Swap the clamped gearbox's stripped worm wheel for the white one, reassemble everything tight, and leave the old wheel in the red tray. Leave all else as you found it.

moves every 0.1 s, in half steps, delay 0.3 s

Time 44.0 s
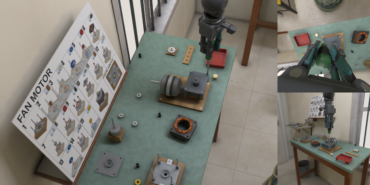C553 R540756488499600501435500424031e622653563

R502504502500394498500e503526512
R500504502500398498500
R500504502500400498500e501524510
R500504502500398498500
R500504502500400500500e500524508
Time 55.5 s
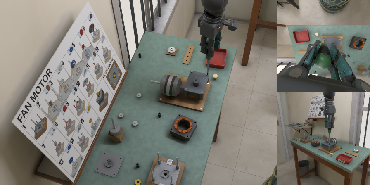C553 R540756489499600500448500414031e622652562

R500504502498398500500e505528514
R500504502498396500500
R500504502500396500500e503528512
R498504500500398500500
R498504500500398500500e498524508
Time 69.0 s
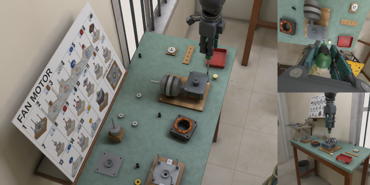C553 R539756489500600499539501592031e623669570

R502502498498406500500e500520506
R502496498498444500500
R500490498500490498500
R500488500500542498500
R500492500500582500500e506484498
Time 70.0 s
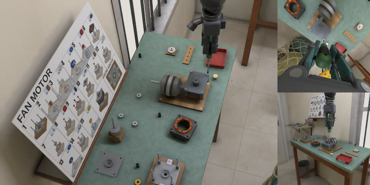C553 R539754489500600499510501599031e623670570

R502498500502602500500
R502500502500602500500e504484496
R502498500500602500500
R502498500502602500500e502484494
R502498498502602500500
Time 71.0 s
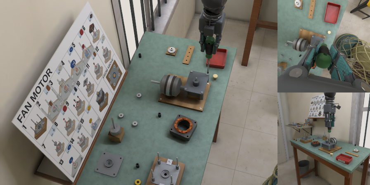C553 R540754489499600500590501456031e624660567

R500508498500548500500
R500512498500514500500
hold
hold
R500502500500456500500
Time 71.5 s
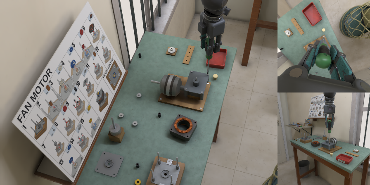C553 R540755489499600500540500408031e624656565

R500502502498412500500e503522510
R498502502498396500500e503530514
R498502502498394500500
R498502500500394500500e499526510
R498502498500392500500
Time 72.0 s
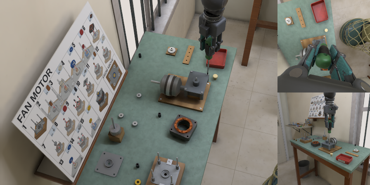C553 R540756489499600500573501432031e624657565

R498502498500392500500e498524508
R498502498498394500500
R498502498498396500500e498522508
R498502498498394500500
R498502498500396500500e496518504
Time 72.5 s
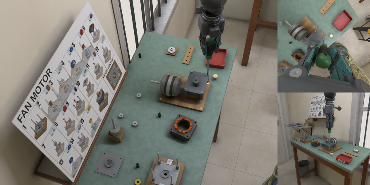C553 R539755489499600500597501524031e624664568

R500502496500396500500e496520504
R500502496498396500500
R500502496498396500500e498520506
R500502496498394500500
R502492498500422500500e502508504
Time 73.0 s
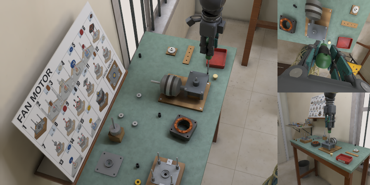C553 R539755489500600499534501594031e623668570

R500476498500466500500e504500502
R500472498500492500500
hold
hold
hold
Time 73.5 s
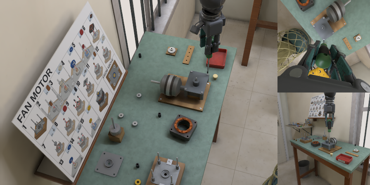C553 R539752489500600499470501595031e623671571

hold
R500498498e500512504
Re498530508
Re499544512
Re499546512
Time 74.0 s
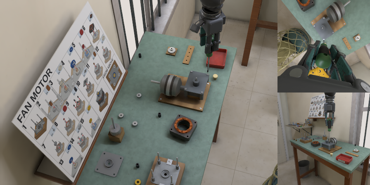C553 R539752489500600499470501595031e624670570

Re499546510
Re498542508
Re498544508
hold
hold
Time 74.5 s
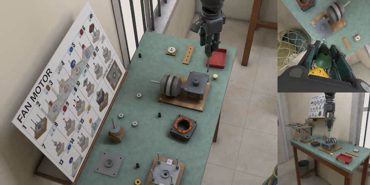C553 R539751489500600499470501595031e623681573

hold
R500500496500508500500
R500500498500542500500e500502500
R498500502500580500500
R496500504502598500500e500496500
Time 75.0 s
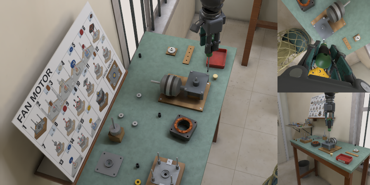C553 R539751489500600499471501596031e623686574

R494498502502602500500
R492500502500604500500e500490498
R492502504500606500500e500494498
R492502506502604500500e500490498
R488500507502604500500e496492496
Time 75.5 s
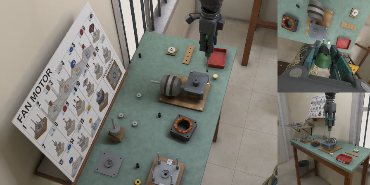C553 R538752489500600499547501588031e623685574

R486500505502606500500e496490496
R488504505502604500500e496490496
R488504505502604502500e496490496
R486500505500604502500e494490494
R484500505500606500500e494486494
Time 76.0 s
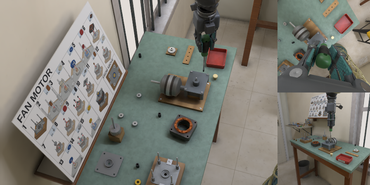C553 R535753491500600500600501509031e622683573

R484500503500606500500e492486492
R486498503502606500500e490490493
R486498503502604500500e492490494
R486498503500604500500e492488492
R486498503500604500500e492486492
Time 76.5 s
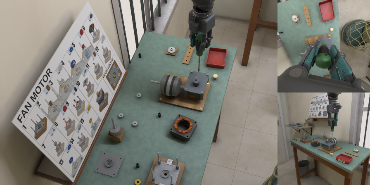C553 R531753493499600500562501422031e621680572

R486498501502604500500e492484492
R486500501502606500500e489486491
R488500501502606502500e492488492
R488498501500604502500e496486494
R492498500500604500500e494484492
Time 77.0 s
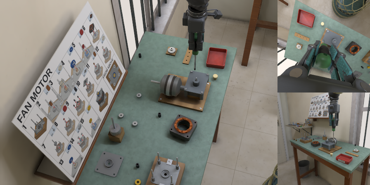C553 R527753494500600501469501405031e618676570

R494500500500604500500e496484492
R494498498502606500500e496484492
R496504498502604500500
R496510500500604500500e496488494
R498516500500578500500e498500500
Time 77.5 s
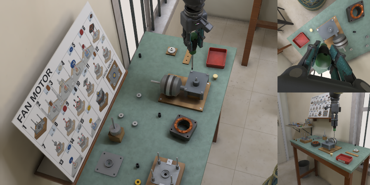C553 R525753494500600500404500474031e616672568

R500516500500536502500
R500512498
hold
hold
R500504500
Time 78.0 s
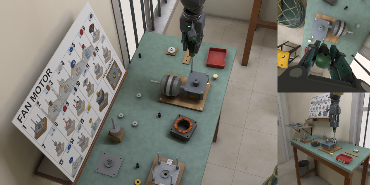C553 R524756494500600500407500538031e615671567

hold
R502504500500488500500
R500504498500472500500
R500504498500450498500e498510502
R502504500500432498500
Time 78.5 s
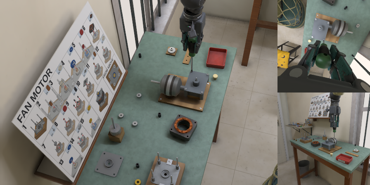C553 R524756494500600500407500537031e615670566

R504504500500416500500e502514506
R504504500500404500500e502520508
R502504502500398498500
R502504502498396498500e502518506
R502504502500396500500e504518508
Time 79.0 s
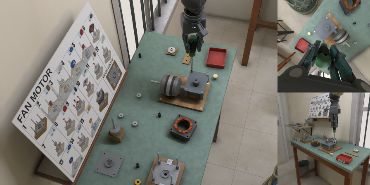C553 R524756494499600501402500480031e615672567

R502504502500396500500e500522506
R502504502500396498500
R500504502500394498500e500514504
R500504502500394500500
R502504502500396500500e504514506
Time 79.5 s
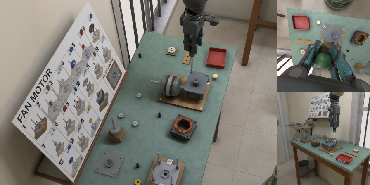C553 R525756494499600500460500408031e616677569

R500504502500396500500e502520506
R498504502500396498500
R498504502500394498500e498514502
R500504500500394500500
R500504500500396500500e500516504
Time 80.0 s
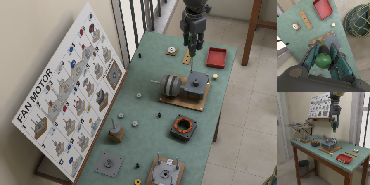C553 R525756495498600500552501415031e617680570

R498504500500394500500
R498504500500394498500e498514502
R498504500500396500500
R498504500500396500500e498514502
R498504498500394500500
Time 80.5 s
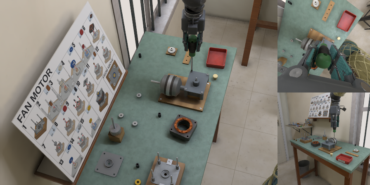C553 R524756495499600499600501495031e617683571

R498504498500396500500e496514500
R498504498500396500500
R500504498500394500500e496514500
R500504498500394500500
R500504498500394500500e496512500
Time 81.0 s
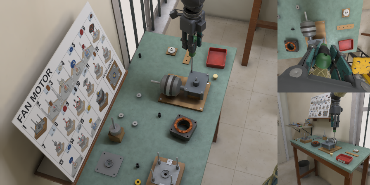C553 R524756495500600499562501579031e616686571

R500504496500394500500
R500502496500408500500e498508500
R502494498500446500500
R500488500500494500500
R500488500500546500500e502492500
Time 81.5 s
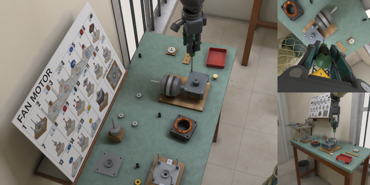C553 R523756495500600499471501596031e616688571

R500494500500584500500e502494500
R500498502502598500500e502494500
R500500502502600500500
R502500500500600500500e504488500
R502498500500600500500e504496502
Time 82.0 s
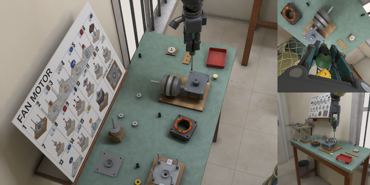C553 R523754495500600499500501600031e616687571

R502498500500600500500
R502500500502602500500e502492500
R502498500502602500500
R502498500500600500500e502488498
R502498500500600500500
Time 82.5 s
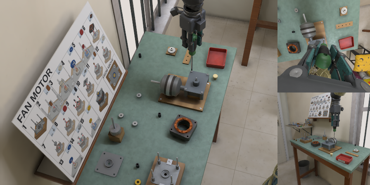C553 R524754495499600499581501559031e617684571

R504500500500602500500e500488496
R502498498502600500500e500492498
R502498498502600500500
R502498498500600500500e498490496
R502498498500600500500
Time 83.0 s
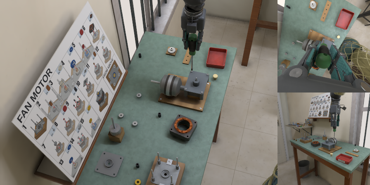C553 R524754495499600499595501468031e618681571

R502500498500602500500e498490496
R500498496500602500500
R500500496500600500500e496488494
R500498496502600500500e496488494
R500500496502602500500
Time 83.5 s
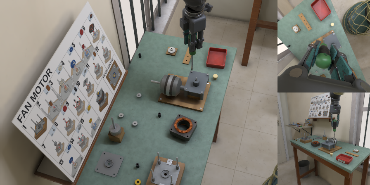C553 R525754495499600500529500404031e617678570

R500498498500600500500e498486494
R500498496500600500500e498490496
R500502498500602500500e496490494
R498502498500596500500
R498506498500562500500e496494496
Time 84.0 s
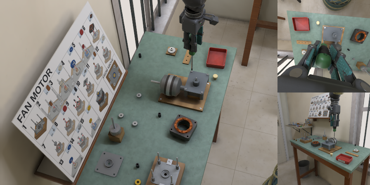C553 R525754494500600500439500421031e616674568

R500510498502524500500
R500510500
R500504500
hold
hold
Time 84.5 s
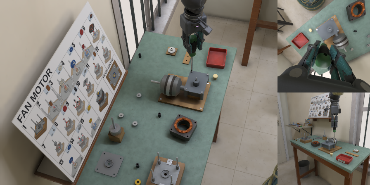C553 R524756494500600501406500466031e615672567

R502504500500458500500e502510504
R502504502498416500500
R502504502498398500500e504520508
R502504502500398500500
R502504502500396500500e502518506
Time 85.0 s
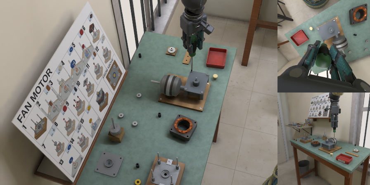C553 R524756494500600501415500447031e615672567

R500504502500396498500e500522506
R500504502500396498500
R500504502500398500500e502512504
R500504502500398500500e502518506
R500504502500398500500
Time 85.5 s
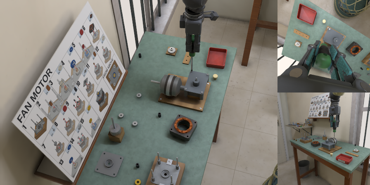C553 R525756495499600500493500400031e617677569

R498504502500396500500e500516504
R498504500500396500500
R498504500500396500500e498516502
R498504500500398500500
R498504500500396500500e498516502
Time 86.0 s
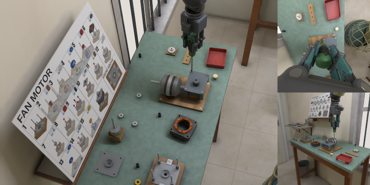C553 R524756495499600499577501437031e617680570

R498504500500396500500
R498504500500396500500e498514502
R498504498500398500500
R500504498500398500500e496514500
R500504496500396500500
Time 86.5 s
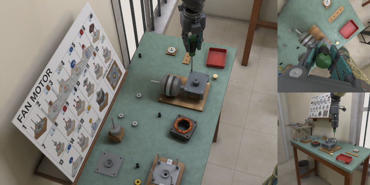C553 R524756495499600499596501527031e617683571

R500504498500396500500e496512500
R500504498500398500500e496512500
R500504498500398500500e496514500
R500504496500396500500
R500504496500398500500e494510498
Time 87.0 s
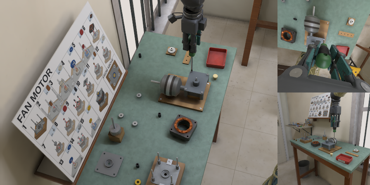C553 R523756495499600499535501594031e616686571

R500498498500426500500
R500490498
R500488500500522500500e502494500
R502490500502570500500e500492498
R500496500502594500500e502492500
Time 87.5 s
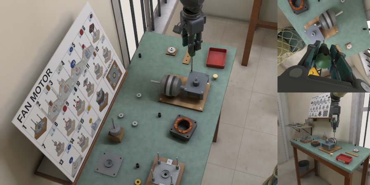C553 R523756495500600499458501591031e616688571

R500498500502598500500
R500498502500600500500e502494500
R500498502500600500500
R502500502500602500500e504492500
R502500500500602500500
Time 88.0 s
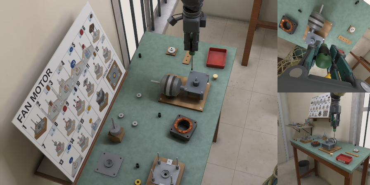C553 R523754495500600499527501596031e616685571

R502498500502602500500e504488500
R502496498502600500500
R504500498500600500500e500494498
R502500500500602500500
R502498500500602500500e502488498
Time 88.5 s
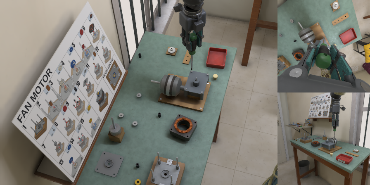C553 R524754496499600499594501533031e617683571

R502498498500600500500
R502500498502600500500e500490498
R502498498502600500500
R502498498500602500500e498490496
R502498496500602500500
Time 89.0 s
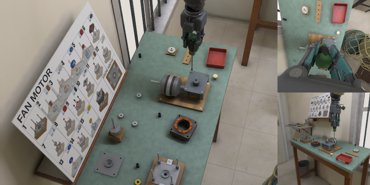C553 R525754495499600499582501443031e618679570

R502500496500600500500e496490494
R500498496500602500500
R500498498500602500500e498486494
R500498498500602500500
R500500496500600500500e494488492
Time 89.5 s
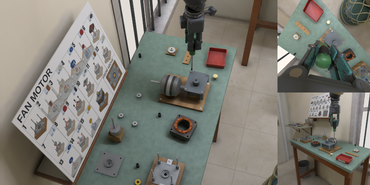C553 R525754495499600500501500400031e617676569

R498500496502600500500
R498500496502600500500e494486492
R498504498500582500500
R500512500500542500500
R500510500500512500500
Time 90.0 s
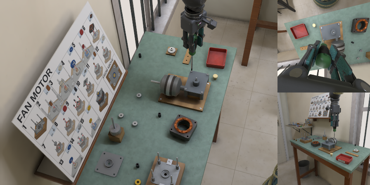C553 R524754494500600501419500441031e616671567

hold
hold
R502502500500456500500e500514504
R502504500500410500500
R502504502500396500500e504518508
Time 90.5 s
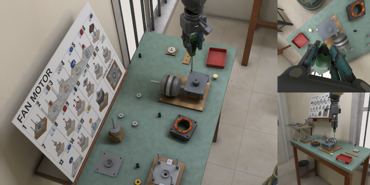C553 R524756494500600500406500467031e615670567

R502504502500398498500
R500504502500398498500e502520508
R500504502500396498500
R500504502500396500500e502518506
R502504502500398500500
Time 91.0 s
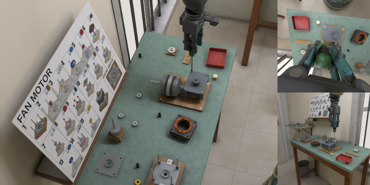C553 R525756494499600500458500409031e616673568

R500504502500398500500e502518506
R498504502500396498500
R498504502500396498500e500514504
R500504502500398500500e500518504
R500504500500398500500
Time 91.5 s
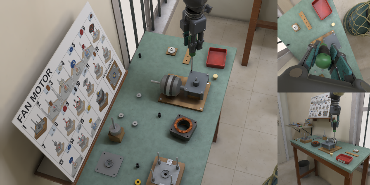C553 R525756495498600500550501413031e617678570

R498504500500398498500e496514502
R498504500500398498500
R498504500500398498500e496518502
R498504498500396500500
R498504498500396500500e496512500
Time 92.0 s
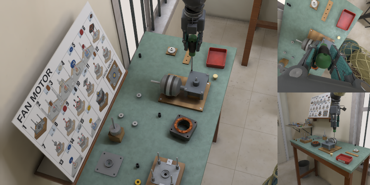C553 R524756495499600499600501490031e617681570

R498504498500396500500
R500504498500398500500e496514500
R500504496500398500500
R500504496500396500500e496512500
R500504496500396498500
